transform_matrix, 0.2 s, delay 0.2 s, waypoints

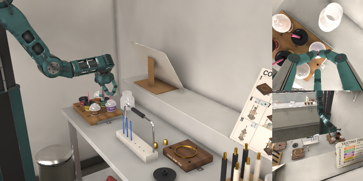R 147 487 128, -6 33 -94, 96 -23 -14, 35, tips 0 -10 152, 10 6 153, -48 28 152. Base. Camera 1189 -642 736, -57 74 -36, 80 60 -3
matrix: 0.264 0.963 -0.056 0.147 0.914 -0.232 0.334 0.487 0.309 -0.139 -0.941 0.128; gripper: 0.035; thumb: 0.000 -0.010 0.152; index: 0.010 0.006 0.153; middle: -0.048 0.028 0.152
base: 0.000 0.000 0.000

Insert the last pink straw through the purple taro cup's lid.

matrix: 0.267 0.962 -0.059 0.147 0.913 -0.233 0.335 0.487 0.308 -0.143 -0.940 0.128; gripper: 0.038; thumb: 0.000 -0.013 0.151; index: 0.013 0.007 0.153; middle: -0.048 0.028 0.153
base: 0.000 0.000 0.001
